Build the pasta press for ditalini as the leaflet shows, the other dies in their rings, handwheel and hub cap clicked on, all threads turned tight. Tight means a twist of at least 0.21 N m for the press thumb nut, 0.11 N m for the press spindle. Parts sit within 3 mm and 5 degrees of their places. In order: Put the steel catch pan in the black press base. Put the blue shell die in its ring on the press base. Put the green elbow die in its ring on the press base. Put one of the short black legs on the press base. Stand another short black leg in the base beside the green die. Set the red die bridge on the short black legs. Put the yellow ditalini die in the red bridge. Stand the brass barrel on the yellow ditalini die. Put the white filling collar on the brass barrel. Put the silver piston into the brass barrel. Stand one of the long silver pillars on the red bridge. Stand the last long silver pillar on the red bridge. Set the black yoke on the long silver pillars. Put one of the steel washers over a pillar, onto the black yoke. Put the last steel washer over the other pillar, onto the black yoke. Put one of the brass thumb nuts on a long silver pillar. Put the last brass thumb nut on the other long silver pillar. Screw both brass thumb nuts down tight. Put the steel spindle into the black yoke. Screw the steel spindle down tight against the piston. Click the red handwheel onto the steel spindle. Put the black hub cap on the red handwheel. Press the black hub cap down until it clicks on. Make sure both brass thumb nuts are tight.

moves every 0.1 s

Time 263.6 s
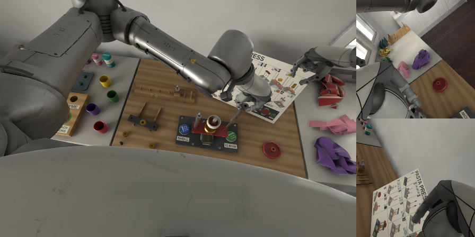C566 R608606339500600501456499590014t515530634i517572636m507547580r489544572e642592240 L556612310503600501401503515003t516463633i517436635m507451567r489453560e448559348 E509566

L499532498t502475490
L499534498t502475490
L499536499t502475490
L499536499t502475490
L499533499t502475490
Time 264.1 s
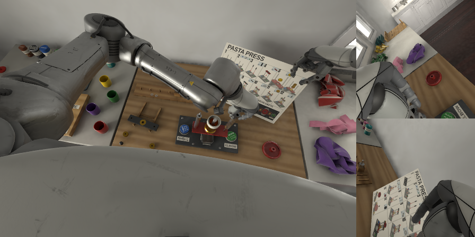C566 R608606339500600501456499590014t515530634i517572636m507547580r489544572e643592240 L557631310503600501401503515003t516463634i517437635m507451567r489453560e448574344 E509566

L500529499t502475490
L500522500t502474490i504523490
L500515499t502474490
L499509499t502474490
L500504500t502474490
